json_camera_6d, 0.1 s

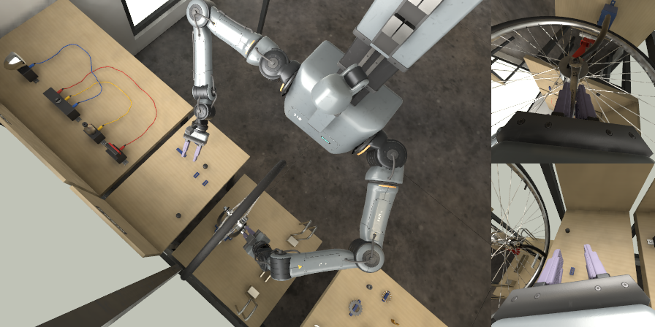R -243 -32 1287, -36 88 31, -93 -38 0, 42. L 5 289 1255, -40 -30 87, -66 75 -4, 15. Base. Camera 1458, 11 -28 -95
{"right": {"position": [-0.243, -0.032, 1.287], "rotation": [-0.112, 0.286, -0.952, -0.927, -0.376, -0.004], "gripper": 0.042}, "left": {"position": [0.005, 0.289, 1.255], "rotation": [0.640, 0.589, 0.493, -0.659, 0.751, -0.042], "gripper": 0.015}, "base": [0.000, 0.000, 0.000]}

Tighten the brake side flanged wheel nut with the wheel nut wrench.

{"right": {"position": [-0.243, -0.032, 1.287], "rotation": [-0.112, 0.286, -0.952, -0.927, -0.376, -0.004], "gripper": 0.042}, "left": {"position": [0.008, 0.286, 1.255], "rotation": [0.621, 0.611, 0.491, -0.660, 0.745, -0.092], "gripper": 0.000}, "base": [0.000, 0.000, 0.000]}
